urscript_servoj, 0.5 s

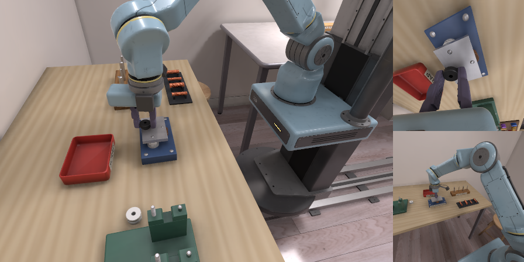R joints -11 43 21 82 -36 69 -62, 605 228 65, 0 -1 -100, -98 20 -1, 24. Torso joints 411. Base. Camera 609 643 384, -20 -74 -64, -97 23 4
servoj([-0.1844, 0.7492, 0.3633, 1.4232, -0.6265, 1.1993, -1.0870])
rq_move(168)
set_torso([0.411])
set_base([0.000, 0.000, 0.0000])

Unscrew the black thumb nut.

servoj([-0.0453, 0.7852, 0.5770, 1.4279, -0.8112, 1.2476, -2.0624])
rq_move(197)
